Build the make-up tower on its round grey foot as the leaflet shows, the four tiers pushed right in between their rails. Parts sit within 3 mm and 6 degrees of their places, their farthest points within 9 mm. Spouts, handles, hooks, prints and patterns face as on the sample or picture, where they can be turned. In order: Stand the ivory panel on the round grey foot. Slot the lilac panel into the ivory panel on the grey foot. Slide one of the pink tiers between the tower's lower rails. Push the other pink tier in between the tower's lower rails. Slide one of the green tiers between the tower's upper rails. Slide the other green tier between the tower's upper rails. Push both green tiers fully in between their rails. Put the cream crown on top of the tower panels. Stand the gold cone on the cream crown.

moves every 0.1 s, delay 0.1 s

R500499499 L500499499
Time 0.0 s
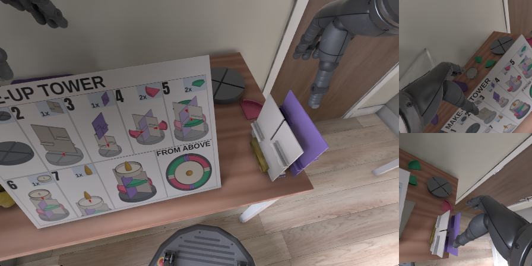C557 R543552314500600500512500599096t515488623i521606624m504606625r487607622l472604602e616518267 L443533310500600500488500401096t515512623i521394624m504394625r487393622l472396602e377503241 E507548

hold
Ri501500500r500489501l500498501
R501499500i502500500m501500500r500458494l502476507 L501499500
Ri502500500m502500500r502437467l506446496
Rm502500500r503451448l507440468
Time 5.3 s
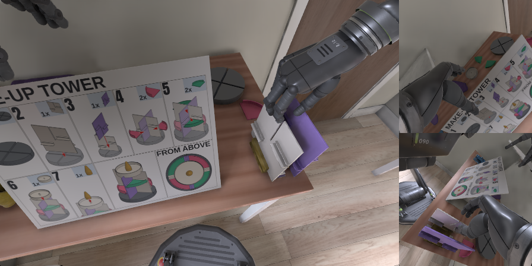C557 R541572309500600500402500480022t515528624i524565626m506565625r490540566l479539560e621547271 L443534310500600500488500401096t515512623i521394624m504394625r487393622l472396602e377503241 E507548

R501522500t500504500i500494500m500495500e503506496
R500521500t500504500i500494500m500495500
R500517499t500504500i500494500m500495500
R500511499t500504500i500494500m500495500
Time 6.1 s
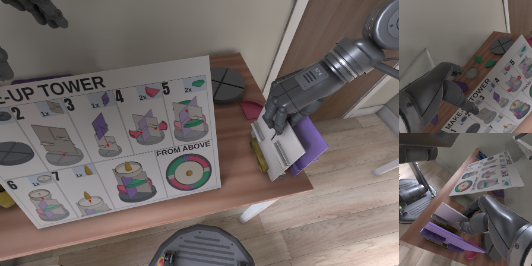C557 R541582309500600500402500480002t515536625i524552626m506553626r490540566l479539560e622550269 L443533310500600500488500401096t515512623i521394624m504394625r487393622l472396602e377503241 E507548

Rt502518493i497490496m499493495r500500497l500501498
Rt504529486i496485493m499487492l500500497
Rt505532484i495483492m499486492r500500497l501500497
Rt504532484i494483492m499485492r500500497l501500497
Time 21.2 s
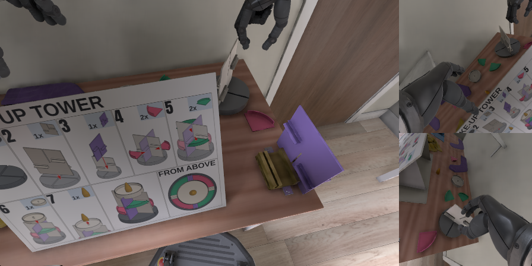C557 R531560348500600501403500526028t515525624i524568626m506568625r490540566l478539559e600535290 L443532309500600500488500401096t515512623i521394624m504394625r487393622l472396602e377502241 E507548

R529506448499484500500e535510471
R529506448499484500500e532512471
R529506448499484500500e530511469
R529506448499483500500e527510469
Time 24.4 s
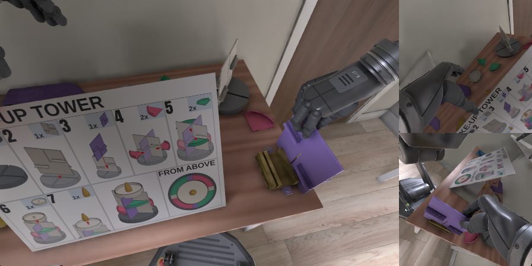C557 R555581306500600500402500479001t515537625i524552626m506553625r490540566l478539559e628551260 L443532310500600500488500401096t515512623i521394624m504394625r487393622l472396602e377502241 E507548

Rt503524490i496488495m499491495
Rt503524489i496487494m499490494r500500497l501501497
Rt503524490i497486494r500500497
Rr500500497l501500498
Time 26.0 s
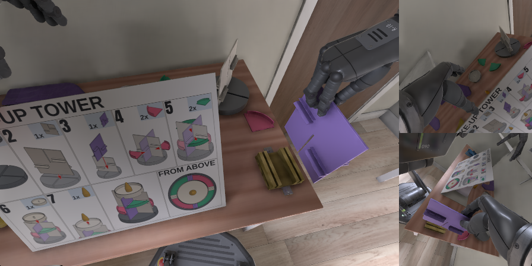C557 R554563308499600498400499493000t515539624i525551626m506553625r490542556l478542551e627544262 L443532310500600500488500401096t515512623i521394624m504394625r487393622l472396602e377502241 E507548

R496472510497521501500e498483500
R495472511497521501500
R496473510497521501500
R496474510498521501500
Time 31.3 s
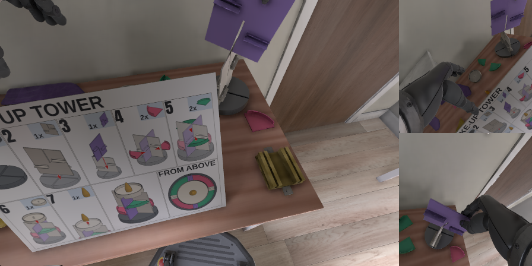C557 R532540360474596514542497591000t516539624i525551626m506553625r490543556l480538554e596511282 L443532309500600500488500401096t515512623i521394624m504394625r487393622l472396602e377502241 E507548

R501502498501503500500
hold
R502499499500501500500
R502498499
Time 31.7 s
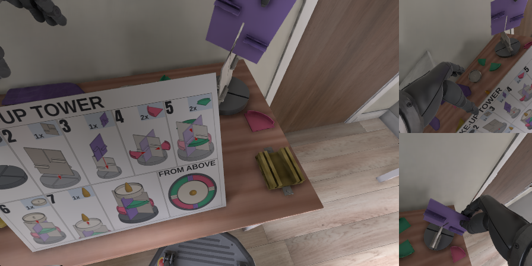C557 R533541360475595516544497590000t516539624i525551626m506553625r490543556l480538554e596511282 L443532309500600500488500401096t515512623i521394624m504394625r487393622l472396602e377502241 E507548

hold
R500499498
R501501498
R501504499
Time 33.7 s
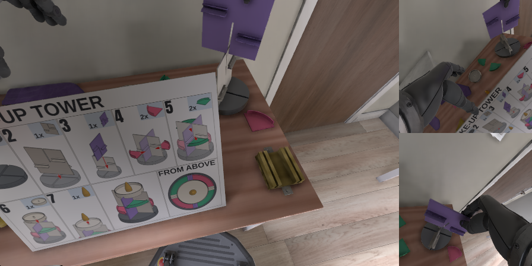C557 R522540365496600508543495590000t515539624i525551626m506552624r490543556l480538554e575506289 L443532309500600500488500401096t515512623i521394624m504394625r487393622l472396602e377502241 E507548

R489506503497500492500
R497508501
hold
hold
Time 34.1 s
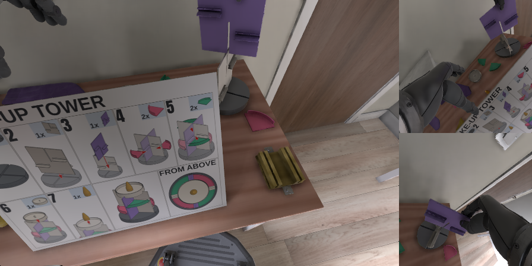C557 R520540366503600506543493590000t515539624i525551626m506553624r490543556l480538554e569505291 L444532309500600500488500401096t515512623i521394624m504394625r487393622l472396602e378502241 E507548

hold
hold
R499506500
R500504500
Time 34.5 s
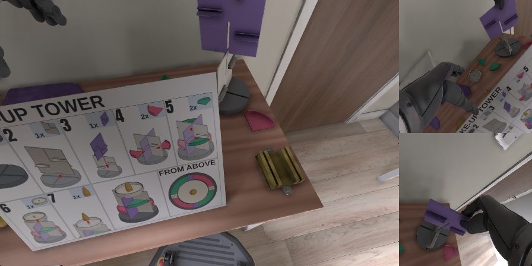C557 R520540366503600506543493590000t515539624i525551626m506553624r490543556l480538554e569505291 L443532309500600500488500401096t515512623i521394624m504394625r487393622l472396602e377502241 E507548

R500499500
R501494500
R507494497501500505500
R514496493504500510500
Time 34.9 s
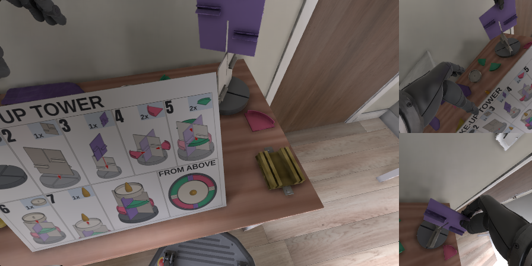C557 R520539365501600505543494590000t516539624i525551626m506553625r490543556l480538554e570505289 L443532309500600500488500401096t515512623i521394624m504394625r487393622l472396602e378502240 E507548

R520500490506500513500
R521503490506500514500
R519504491506501514500
R516504492505501513500e535509488
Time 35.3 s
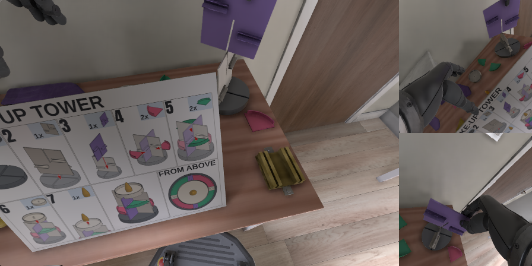C557 R526540362483598513544495589000t516539624i525551626m506553625r490543556l480538554e586508286 L444532309500600500488500401096t515512623i521394624m504394625r487393622l472396602e377502241 E507548

R512502494504500510500e525506490
R509501495502500507500
hold
hold
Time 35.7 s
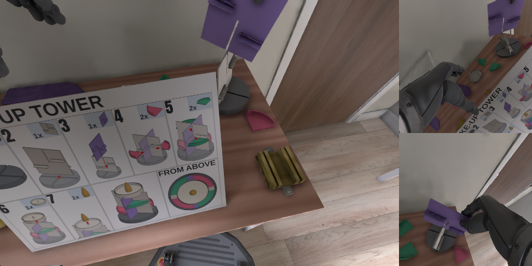C557 R529541361473595517545497589000t516539624i525551626m506553625r490543556l480538554e594510283 L443532309500600500488500401096t515512623i521394624m504394625r487393622l472396602e377502241 E507548

hold
R501501499500500499500
R502503498
R502504498500499499500
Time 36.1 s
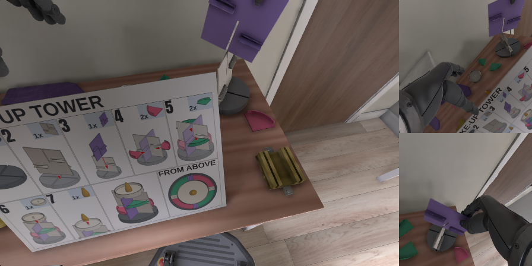C557 R529541361474595517545496589000t516539624i525551626m506553625r490543556l480538554e594510283 L443532309500600500488500401096t515512623i521394624m504394625r487393622l472396602e377502241 E507548

R502503499
R500502500
R498501500
R497500500
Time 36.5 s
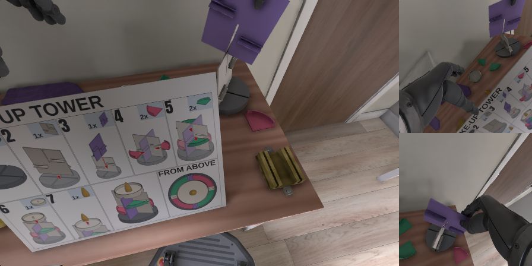C557 R529543361475595516544496590000t516539624i525551626m506553625r490543556l480538554e594511283 L443532309500600500488500401096t515512623i521394624m504394625r487393622l472396602e377502241 E507548

R497499500
R495498501499500497500
R492497503498500494500
R486496505496500489500
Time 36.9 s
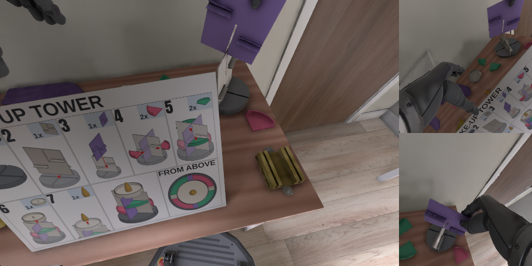C557 R527542362478596515544496590000t516539624i525551626m506553624r490543556l480538554e590510285 L443532309500600500488500401096t515512623i521394624m504394625r487393622l472396602e377502241 E507548

R482495506495500486500
R480496507494500485500
R481498507494500486500
R487501504496500490500
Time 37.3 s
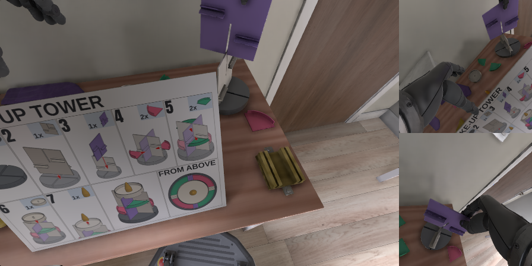C557 R521541364497600507543495590000t516539624i525551626m506553624r490543556l480538554e574506290 L443532309500600500488500401096t515512623i521394624m504394625r487393622l472396602e378502241 E507548

R494502501499500495500
R500502500500500498500
hold
hold
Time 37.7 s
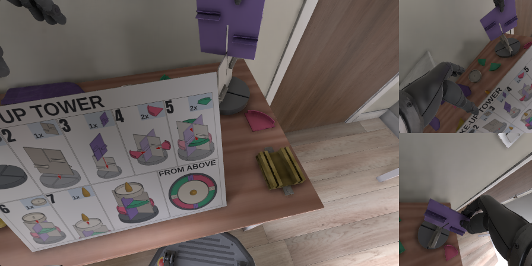C557 R519542365503600506543494590000t516539624i525551626m506553624r490543556l480538554e569506291 L444532309500600500488500401096t515512623i521394624m504394625r487393622l472396602e378502241 E507548

hold
R501502499
R501503499
R502505499
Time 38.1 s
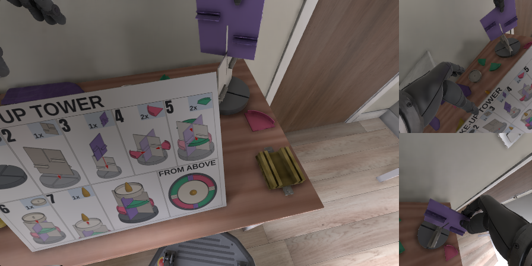C557 R519542365503600506543494590000t516539624i525551626m506553624r490543556l480538554e569506291 L443532309500600500488500401096t515512623i521394624m504394625r487393622l472396602e378502241 E507548

R502506499
R502507498500500502500
R502507498e505500499
R502506499
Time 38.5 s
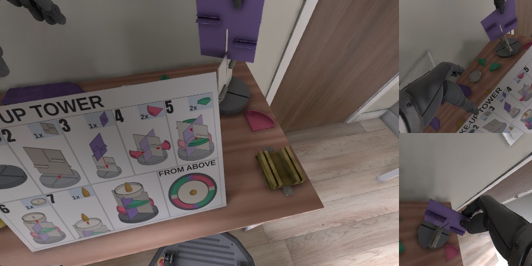C557 R519545365502600505543494590000t516539624i525551626m506553624r490543556l480538554e571507291 L444532309500600500488500401096t515512623i521394624m504394625r487393622l472396602e378502241 E507548

R502504499
hold
hold
hold
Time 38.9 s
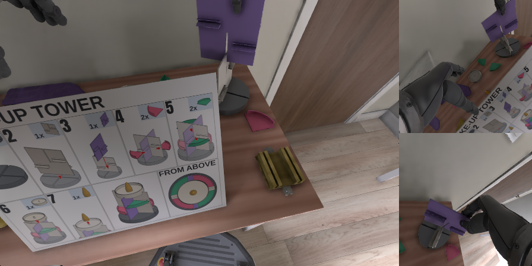C557 R519546365502600505543494590000t516539624i525551626m506553624r490543556l480538554e571507291 L443532309500600500488500401096t515512623i521394624m504394625r487393622l472396602e377502241 E507548

R501503499
R502507499
R503514499501500501500
R503520499
R503526499500500501500
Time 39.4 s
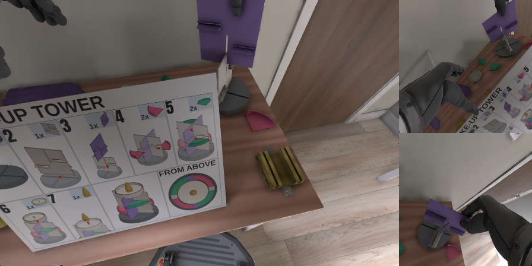C557 R520550365501600506543494590000t516539624i525551626m506553624r490543556l480538554e573509292 L444532309500600500488500401096t515512623i521394624m504394625r487393622l472396602e378502241 E507548

R504527500
R503523500
R502516499
R501510499
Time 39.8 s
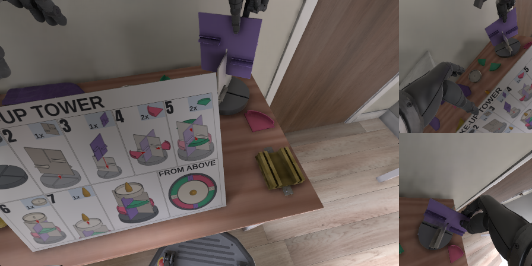C557 R521558365501600506543494590000t516539624i525551626m506553624r490543556l480538554e574513293 L443532309500600500488500401096t515512623i521394624m504394625r487393622l472396602e377502241 E507548

R501507499
R502503501
R503502503
R503502505e499500500
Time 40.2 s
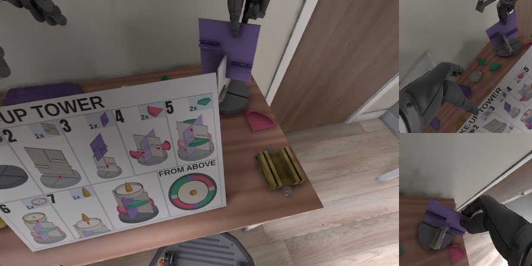C557 R521560366501600506543494590000t515539624i525551626m506553624r490543556l480538554e575514294 L443532309500600500488500401096t515512623i521394624m504394625r487393622l472396602e377502241 E507548

R504502505
R504502505
R503502504
R502503501
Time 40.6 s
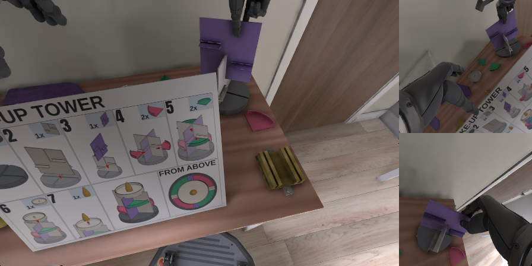C557 R522561368501600506543494590000t515539624i525551626m506554625r490543556l480538554e574514294 L444532309500600500488500401096t515512623i521394624m504394625r487393622l472396602e378502241 E507548

R501504498
R500506495
R499507494
R499507495
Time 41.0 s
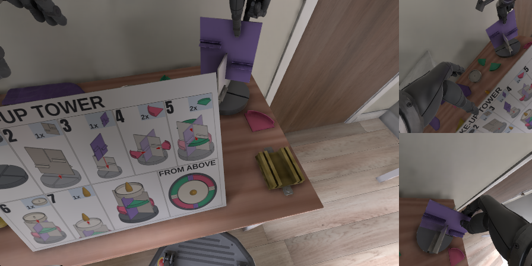C557 R522561367501600507543494590000t515540624i525551626m506554625r490543556l480538554e575514294 L444532309500600500488500401096t515512623i521394624m504394625r487393622l472396602e377502241 E507548

hold
hold
hold
hold
hold
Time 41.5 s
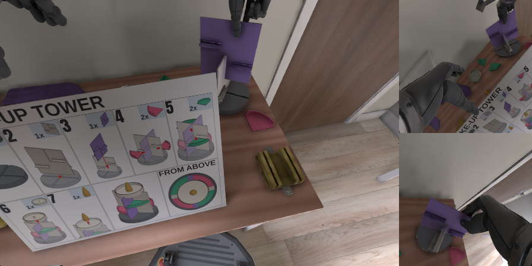C557 R522561367501600507543494590000t515540624i525552626m506554625r490543556l480538554e575514294 L443532309500600500488500401096t515512623i521394624m504394625r487393622l472396602e377502241 E507548

hold
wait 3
R499504498502502498500
R499502499505504496500
R500502501
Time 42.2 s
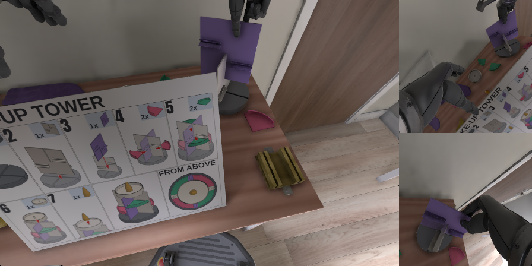C557 R521561367503600509545491589000t516540624i525552626m506554625r490543556l480538554e573513294 L443532309500600500488500401096t515512623i521394624m504394625r487393622l472396602e377502241 E507548

R502502503502501498500
R504502504
R504502504
R504502504
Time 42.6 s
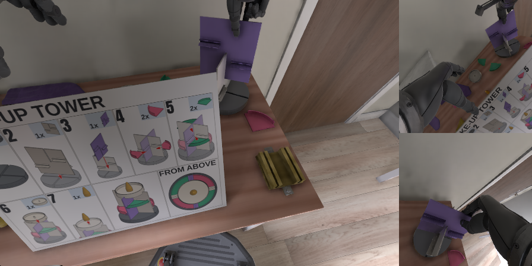C557 R522561368505599511546487588000t515540624i525552626m506555625r490543556l480538554e573513294 L444532309500600500488500401096t515512623i521394624m504394625r487393622l472396602e378502241 E507548

R503502504
R503503502
R502504498
R500506493
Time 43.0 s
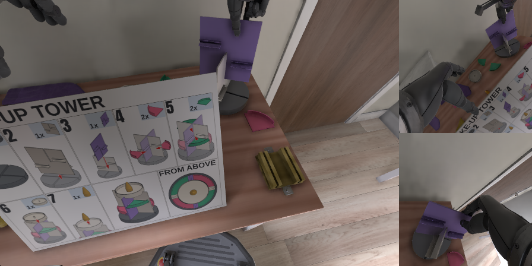C557 R522561369505599511546487588000t515540624i525551626m506555626r490543556l480538554e573514294 L444532309500600500488500401096t515512623i521394624m504394625r487393622l472396602e378502241 E507548

R498506490
R498506492
hold
R501501498
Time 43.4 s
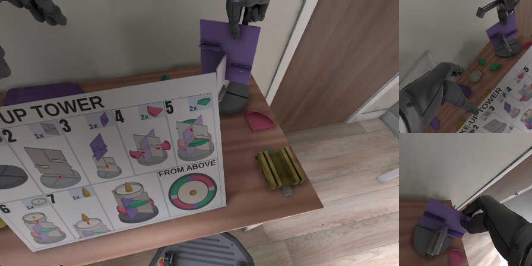C557 R521563366505599512546487588000t516540624i525552626m506554625r490543556l480538554e573514294 L444532309500600500488500401096t515512623i521394624m504394625r487393622l472396602e377502241 E507548

hold
hold
R501502499
R501505498500500501500e500500500
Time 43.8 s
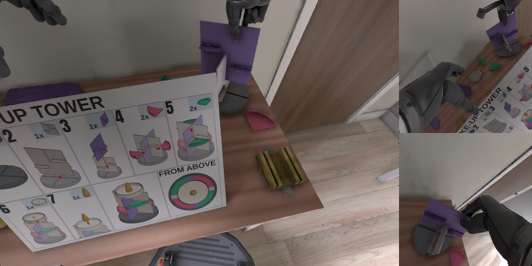C557 R521563366505599512546487588000t516540624i525552626m506554625r490543556l480538554e574514294 L444532309500600500488500401096t515512623i521394624m504394625r487393622l472396602e377502241 E507548

R502511498501501501500e502503501
R504516498501501502500e504504501
R504520497501501502500e505507502
R504522497500501502500
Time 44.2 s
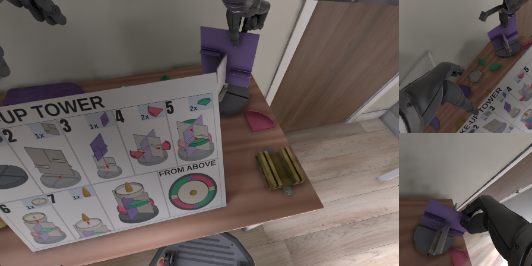C557 R522568365504599513547487587000t516540624i525552626m506554625r490543556l480538554e575515294 L444532309500600500488500401096t515512623i521394624m504394625r487393622l472396602e378502241 E507548

R504522497500501502500
R504520498501501502500
R504515498
R502510498500501501500
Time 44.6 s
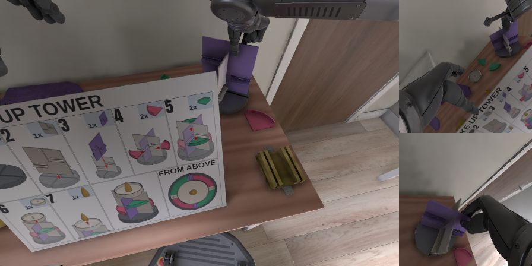C557 R523575365502599514548487587000t516540624i525552626m506554625r490543556l480538554e577518295 L443532309500600500488500401096t515512623i521394624m504394625r487393622l472396602e378502241 E507548

R501505499
hold
hold
hold
hold
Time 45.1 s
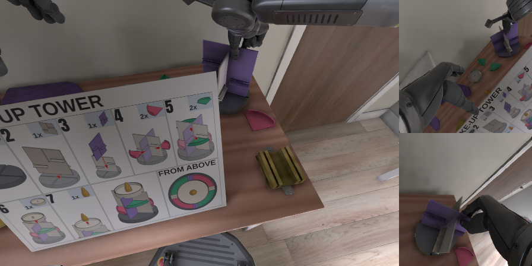C557 R523576364502599513549488586000t516540624i525552626m506554625r490543556l480538554e577518295 L443532309500600500488500401096t515512623i521394624m504394625r487393622l472396602e378502241 E507548

R502500500
hold
R502502500
R502504500
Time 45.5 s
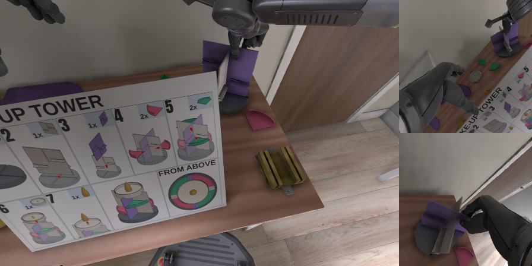C557 R523576365502599513549488586000t515540624i525551626m506554625r490543556l480538554e577519295 L443532309500600500488500401096t515512623i521394624m504394625r487393622l472396602e378502241 E507548

R502506500
R501507500
R501509500
R502511500
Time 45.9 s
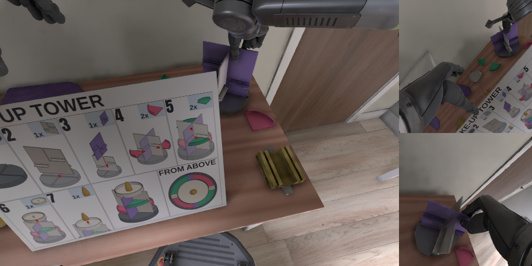C557 R523577365501599514549487586000t515540624i525551626m506554625r490543556l480538554e578519296 L443532309500600500488500401096t515512623i521394624m504394625r487393622l472396602e378502241 E507548

R502513500
R502515500499500500500
R501500501
R501499501499500500500
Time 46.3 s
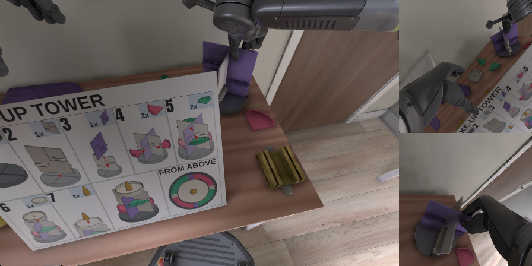C557 R523578365501599514549487586000t515540624i525551626m506555625r490543556l480538554e578520296 L443532309500600500488500401096t515512623i521394624m504394625r487393622l472396602e378502242 E507548

hold
hold
hold
hold
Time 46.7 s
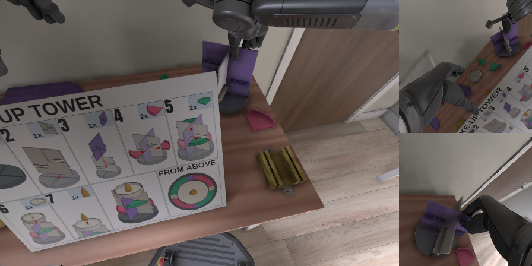C557 R523577365501599514549488587000t515540624i525551626m506555625r490543556l480538554e578520295 L443532309500600500488500401096t515512623i521394624m504394625r487393622l472396602e378502241 E507548

R502496499500501500500
R502494499500502500500
R502494499500503500500
R501495499500504501500
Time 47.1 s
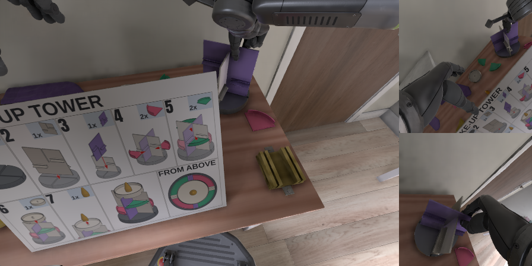C557 R523576365502599513550488586000t515540624i525551626m506555625r490543556l480538554e577519295 L443532309500600500488500401096t515512623i521394624m504394625r487393622l472396602e378502240 E507548

hold
hold
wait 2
R500498498500499499500
R500499498
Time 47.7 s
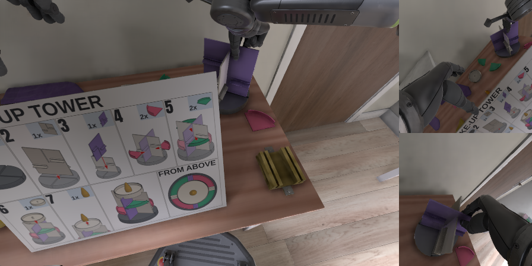C557 R523576365501599513553488584000t516540624i525552626m506555625r490543556l480538554e577519295 L443532309500600500488500401096t515512623i521394624m504394625r487393622l472396602e377502240 E507548

R501502498
R501504499
R501506499
R501506499
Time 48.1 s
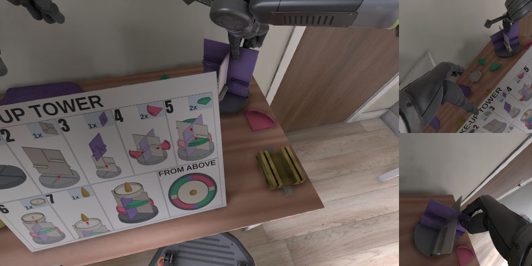C557 R523577365502599513552488585000t515540624i525552626m506555625r490543556l480538554e577520296 L443532309500600500488500401096t515512623i521394624m504394625r487393622l472396602e378502241 E507548

R501506499
R501508498
R501510499
R501512499
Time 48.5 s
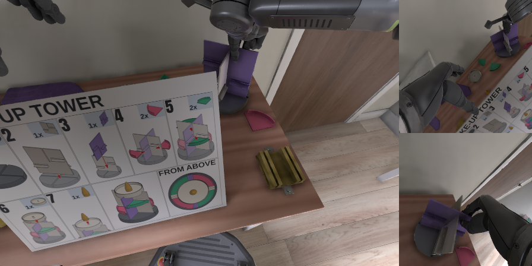C557 R523578365502599514552487584000t515540624i525552626m506555625r490543556l480538554e577520296 L443532309500600500488500401096t515512623i521394624m504394625r487393622l472396602e378502241 E507548

R501514499
R501516499499499500500
R501518499
R501499500499500500500i496490496l499499501
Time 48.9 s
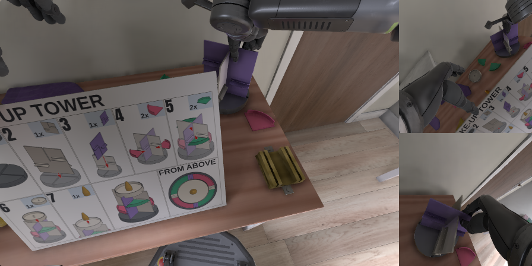C557 R523578365502599515551486585000t515541623i525552626m506555625r490543556l480538554e577521297 L443532309500600500488500401096t515512623i521394624m504394625r487393622l472396602e378502241 E507548

hold
hold
hold
hold
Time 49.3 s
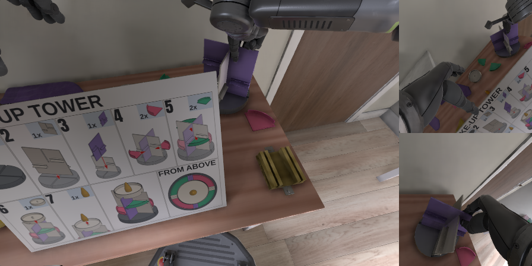C557 R523578365502599514552487585000t515541623i524553626m506555625r490543556l478537554e577521296 L443532309500600500488500401096t515512623i521394624m504394625r487393622l472396602e378502240 E507548

hold
R501496498499499500500
R501495498
R501494498500497500500
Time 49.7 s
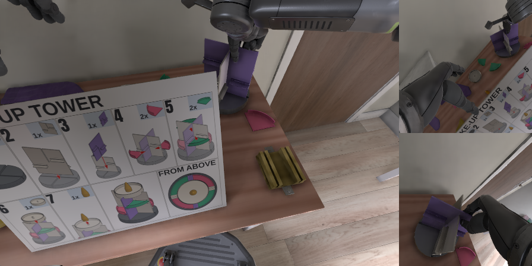C557 R523578364502599513551488585000t516541623i524554626m506555625r490543556l478537554e577521296 L443532309500600500488500401096t515512623i521394624m504394625r487393622l472396602e378502240 E507548

R501494498500497501500
R501495497500497501500
hold
hold
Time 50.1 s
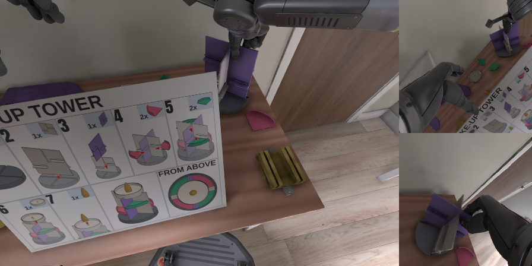C557 R523577364501599513548489587000t516541623i524554627m506554625r490543556l478537554e579520295 L443532309500600500488500401096t515512623i521394624m504394625r487393622l472396602e377502240 E507548

hold
R501498499500499500500
R501498499500498500500
R501499499500496500500
R501499499501494500500
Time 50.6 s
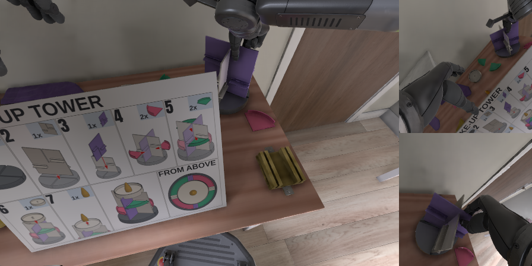C557 R523577364500599513546488588000t516541623i524554627m506554625r490543556l478537554e580520295 L443532309500600500488500401096t515512623i521394624m504394625r487393622l472396602e378502240 E507548

R501499498501492500500
R501500498500492500500
R501500498500494500500
R500500499500496500500
